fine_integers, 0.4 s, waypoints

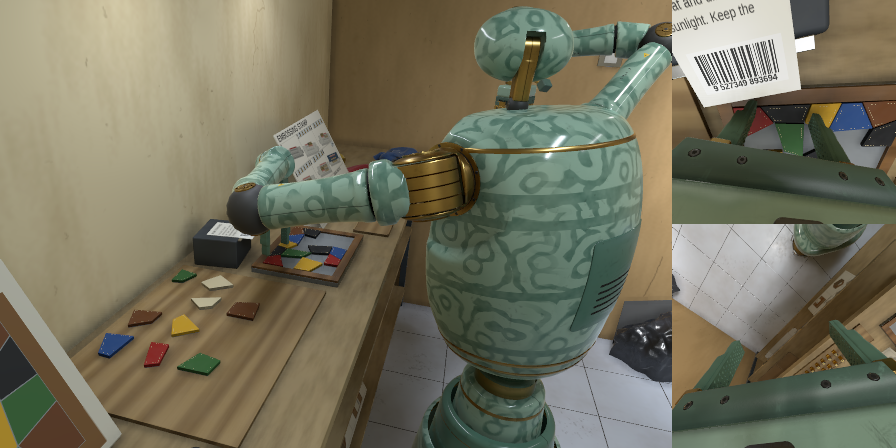R 307 -362 311, 0 0 -100, 0 100 0, 110. L 548 223 39, 0 0 -100, 33 -95 0, 67. Base. Camera -384 827 585, 69 -60 -40, -64 -77 4
30731,-36242,31059,8,-31413,-2,11000,54805,22300,3905,30953,5204,21,6734,0,0,0

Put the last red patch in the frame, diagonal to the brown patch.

30713,-36255,31063,7,-31421,-1,11000,49509,32546,6520,30673,6842,-12,6734,3,-2,0
